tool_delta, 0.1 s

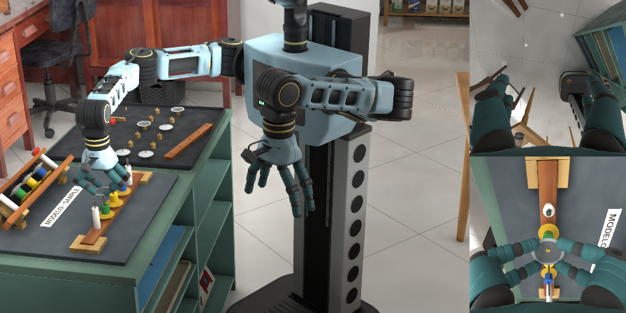R -352 854 1582, 0 100 0, -98 0 21, 20, tips 19 -18 109, 19 18 109, -19 18 109, -19 -18 109. L 69 671 1222, 0 100 0, -67 0 74, 112, tips 19 66 131, 19 -66 131, -19 -66 131, -19 66 131. Base. Camera 947, -1 43 90, 100 2 0

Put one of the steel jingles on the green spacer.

R499501501500500500485t500502499i500498498m500496498r500502498 L500500500500500500500
